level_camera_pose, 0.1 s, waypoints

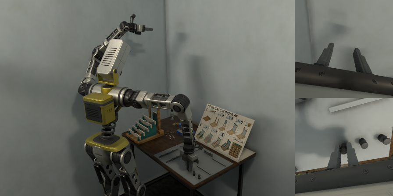R 207 988 1409, 0 100 0, 56 0 -83, 15. L 2 170 2029, 82 17 55, 55 0 -83, 48. Base. Camera 1018, -2 33 94, 100 6 0
R552747602500600500556500417015 L500542757582517555555500417048 B500500500

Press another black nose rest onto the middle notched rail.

R547738610500600501556500417000
